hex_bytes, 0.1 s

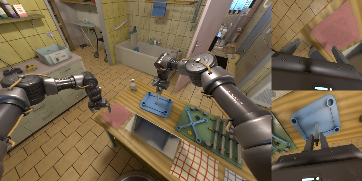R 185 573 558, 0 100 1, -79 0 62, 21. L -251 630 419, 0 100 0, 100 0 5, 110. Base. Camera 738, 0 71 71, 100 0 0

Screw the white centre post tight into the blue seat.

8018018097FF7E3561CF8800800800800800800000800800800
